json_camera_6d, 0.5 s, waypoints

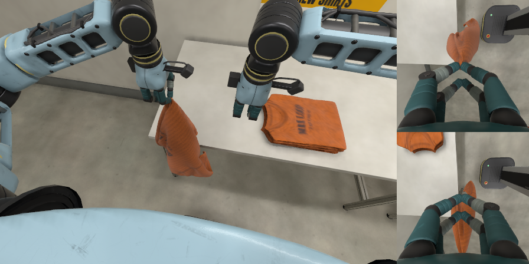R 116 -54 466, 2 42 91, -21 89 -41, 0, tips 19 -7 131, 19 4 131, -19 2 130, -19 -9 130. L -98 -93 488, 2 42 91, -21 89 -41, 0, tips 19 2 130, 19 -13 130, -19 -7 132, -19 4 132. Base. Head 12 60. Camera 1584, 0 -49 -87
{"right": {"position": [0.116, -0.054, 0.466], "rotation": [0.978, 0.180, -0.100, -0.206, 0.890, -0.408], "gripper": 0.000, "thumb": [0.019, -0.007, 0.131], "index": [0.019, 0.004, 0.131], "middle": [-0.019, 0.002, 0.130], "ring": [-0.019, -0.009, 0.130]}, "left": {"position": [-0.098, -0.093, 0.488], "rotation": [0.979, 0.180, -0.100, -0.205, 0.890, -0.407], "gripper": 0.000, "thumb": [0.019, 0.002, 0.130], "index": [0.019, -0.013, 0.130], "middle": [-0.019, -0.007, 0.132], "ring": [-0.019, 0.004, 0.132]}, "base": [0.000, 0.000, 0.000], "head": [0.202, 1.051]}

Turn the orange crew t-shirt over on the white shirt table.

{"right": {"position": [0.116, -0.054, 0.466], "rotation": [0.978, 0.181, -0.100, -0.206, 0.890, -0.406], "gripper": 0.000, "thumb": [0.019, 0.006, 0.124], "index": [0.019, -0.016, 0.120], "middle": [-0.019, -0.014, 0.120], "ring": [-0.019, 0.007, 0.121]}, "left": {"position": [-0.098, -0.093, 0.488], "rotation": [0.979, 0.179, -0.101, -0.205, 0.889, -0.408], "gripper": 0.000, "thumb": [0.019, -0.010, 0.124], "index": [0.019, 0.006, 0.122], "middle": [-0.019, 0.016, 0.119], "ring": [-0.019, -0.018, 0.119]}, "base": [0.000, 0.000, 0.000], "head": [0.201, 1.051]}
